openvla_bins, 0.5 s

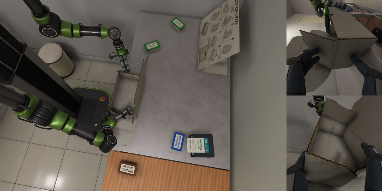R -141 69 1077, 45 -75 49, 83 14 -55, 126, tips 0 -77 145, 12 74 146, -12 93 136. L -97 -153 1113, 31 94 -15, 6 14 99, 79, tips 0 51 146, 12 -46 146, -12 -45 147. Base. Camera 1084, -2 -34 -94

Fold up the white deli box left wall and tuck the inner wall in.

128 128 128 128 128 128 255 128 128 128 128 128 128 128 128 128 125 140 132 200 140 132 57 128 99 123 128 149 125 128 147 125 128 128 128
